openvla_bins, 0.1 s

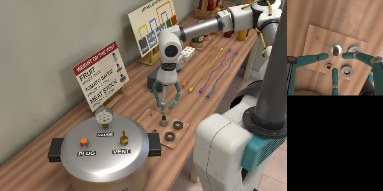R 89 53 1109, -2 79 61, 72 43 -54, 38, tips 0 -25 200, 22 13 199, -22 13 200. Camera 822, 0 -79 -61

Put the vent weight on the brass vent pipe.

128 129 129 128 128 127 55 128 128 128 128 128 128 128 128 128
